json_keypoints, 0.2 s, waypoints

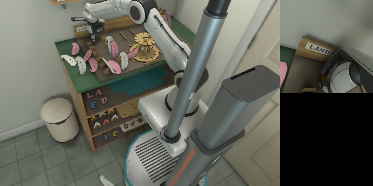R 842 172 894, 0 0 -100, 91 -42 0, 15, tips 21 47 177, 34 84 179, 9 83 178, -14 57 89, -30 56 80. Base. Camera -336 526 1699, 55 -37 -75, -49 -87 7
{"arm": {"points": [841.5, 171.5, 1013.7, 825.5, 179.3, 893.7, 857.5, 164.4, 893.7], "thumb": [21.2, 46.8, 176.6], "index": [34.0, 83.7, 178.7], "middle": [9.2, 83.2, 177.7], "ring": [-14.1, 57.0, 89.1], "little": [-29.9, 56.5, 79.9]}, "base": [0.0, 0.0, 0.000]}

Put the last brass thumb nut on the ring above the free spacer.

{"arm": {"points": [841.7, 171.6, 1023.6, 832.4, 176.3, 903.6, 851.1, 167.6, 903.6], "thumb": [22.1, 57.0, 173.7], "index": [32.9, 77.6, 176.7], "middle": [9.1, 79.4, 175.9], "ring": [-14.1, 57.5, 85.0], "little": [-29.4, 57.4, 76.7]}, "base": [0.1, -0.1, 0.000]}
